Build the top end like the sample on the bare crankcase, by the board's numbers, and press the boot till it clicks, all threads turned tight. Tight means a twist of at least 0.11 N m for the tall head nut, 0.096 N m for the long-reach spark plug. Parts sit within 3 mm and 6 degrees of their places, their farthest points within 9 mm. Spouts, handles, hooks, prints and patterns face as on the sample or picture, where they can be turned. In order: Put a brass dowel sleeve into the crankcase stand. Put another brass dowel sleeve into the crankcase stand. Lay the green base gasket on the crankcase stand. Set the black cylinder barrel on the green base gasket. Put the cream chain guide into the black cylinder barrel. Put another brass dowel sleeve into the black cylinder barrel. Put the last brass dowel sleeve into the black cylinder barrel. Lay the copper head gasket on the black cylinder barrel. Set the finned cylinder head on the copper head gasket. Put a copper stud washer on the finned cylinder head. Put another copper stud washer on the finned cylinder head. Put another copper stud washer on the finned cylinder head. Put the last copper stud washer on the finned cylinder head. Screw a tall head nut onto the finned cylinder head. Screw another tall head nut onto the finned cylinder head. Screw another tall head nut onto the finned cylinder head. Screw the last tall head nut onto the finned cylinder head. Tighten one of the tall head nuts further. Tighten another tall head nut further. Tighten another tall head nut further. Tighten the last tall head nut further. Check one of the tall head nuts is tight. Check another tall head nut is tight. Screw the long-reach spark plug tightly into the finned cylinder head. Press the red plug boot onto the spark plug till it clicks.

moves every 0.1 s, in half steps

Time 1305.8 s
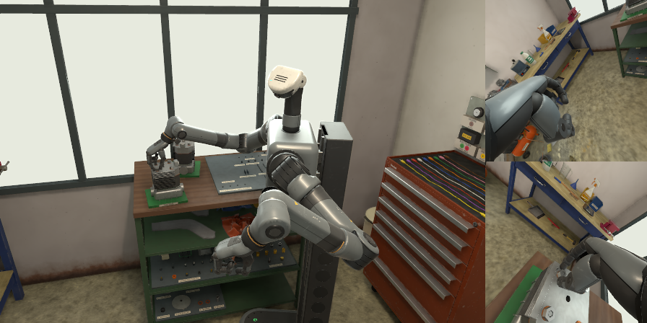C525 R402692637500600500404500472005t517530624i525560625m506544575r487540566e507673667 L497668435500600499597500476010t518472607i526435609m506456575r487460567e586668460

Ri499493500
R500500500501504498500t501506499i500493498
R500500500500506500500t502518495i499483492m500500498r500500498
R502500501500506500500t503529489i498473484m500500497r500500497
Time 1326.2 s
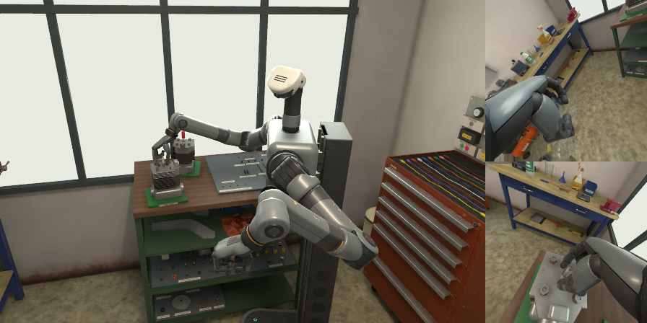C525 R408691645512595471402508484010t516527624i525564625m506544574r487540566e512672670 L496668435500600499597500475010t518472607i526435609m506456575r487460567e586668460

R518500527t502502500 L501500496
R496502543t500501500 L500500500
R478502552
R468502531i499495499 L498498506
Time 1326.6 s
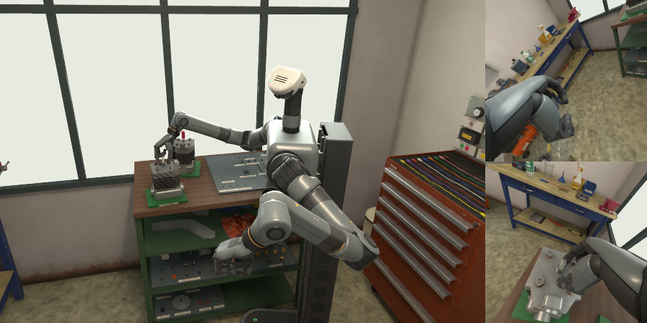C525 R408691652512595471402508484010t517529624i525566625m506544574r487540566e512671672 L497669434500600500597500476010t518472607i526435609m506456575r487460567e587668460

R466500501 L498498506
R481500468i500499500m500500501 L498500499
R502498450
R523500457i500501500 L501502496
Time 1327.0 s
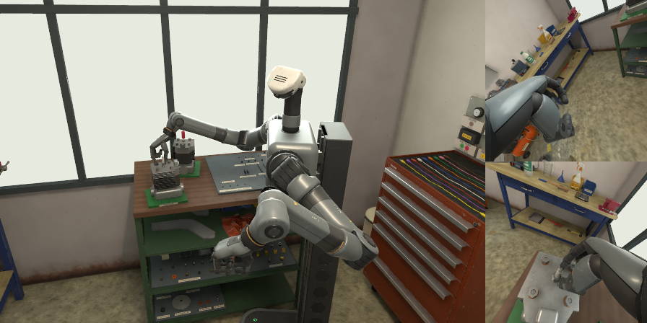C525 R404691649512595472402508485009t513528624i525563625m506544575r487540566e508670670 L496668435500600499597500475010t518472607i526435609m506456575r487460567e586668460

R538500471
R534500501t505503499 L503500499
R519500530
R496500543
